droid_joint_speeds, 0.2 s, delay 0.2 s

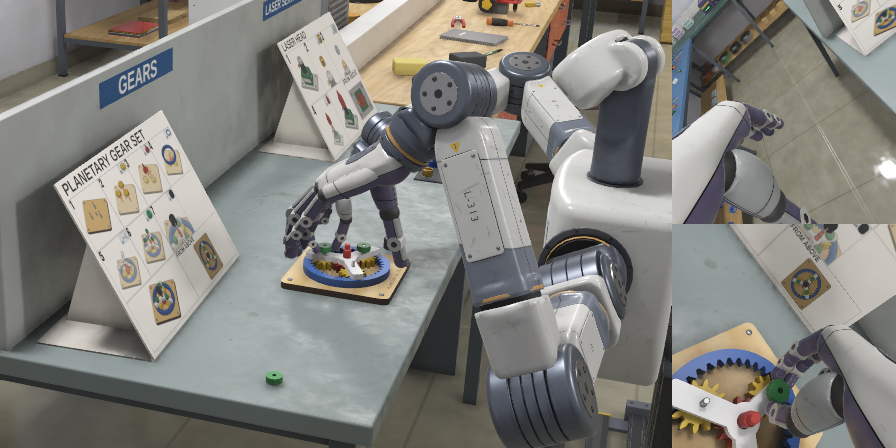R joints 120 58 -122 117 -102 47 -140, 532 -202 55, 0 0 -100, 90 43 0, 20, tips 14 29 125, 23 64 126, 6 63 126, -10 41 66, -21 39 60. L joints 153 87 -88 107 100 -116 23, 322 457 339, 0 0 -100, -100 0 0, 96, tips 15 12 123, 21 -106 124, 4 -106 125, -13 -107 122, -28 -104 102. Torso joints 574. Camera 42 1581 828, 24 -90 -37, -96 -27 5

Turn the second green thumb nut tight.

[-0.08, -0.58, 0.12, -0.02, -0.16, 1.30, 2.16, 0.97, 0.007, 0.068, -0.021, -0.004, -0.027, -0.005, 0.000, -0.025, -0.009, 0.000, -0.001, -0.014, -0.001, 0.000, -0.015, 0.00, 0.00, 0.00, 0.00, 0.00, 0.00, 0.00, 0.00, 0.000, 0.000, 0.000, 0.000, 0.000, 0.000, 0.000, 0.000, 0.000, 0.000, 0.000, 0.000, 0.000, 0.000, 0.000, 0.000]
